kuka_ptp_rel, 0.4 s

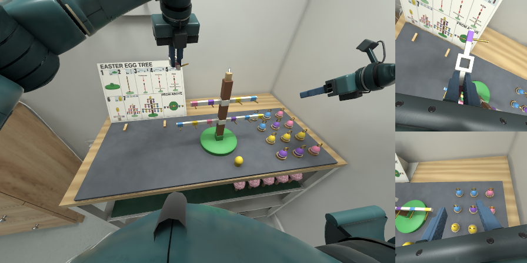R joints 102 96 -88 105 97 -55 -7, 478 -470 1113, 72 20 -67, 26 -97 0, 56. L joints 111 1 -81 58 79 -100 68, 576 -8 1204, 41 10 -91, 22 -97 0, 9. Torso joints 409. Base. Camera 110 -12 1340, 71 -10 -70, -14 -99 0

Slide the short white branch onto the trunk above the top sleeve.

L: PTP_REL {A1 0.46, A2 -0.81, A3 3.93, A4 -0.64, A5 2.00, A6 2.65, A7 -14.89}
L: GRIP(0.1)
